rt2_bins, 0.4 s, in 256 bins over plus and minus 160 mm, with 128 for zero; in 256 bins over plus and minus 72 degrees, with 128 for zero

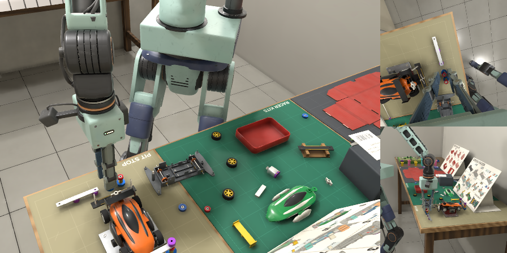R 525 -35 45, 1 0 -100, -71 -71 0, 25. Base. Camera 951 201 576, -76 -12 -64, -21 97 6

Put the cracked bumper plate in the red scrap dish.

0 147 129 172 128 128 128 215 128 128 128
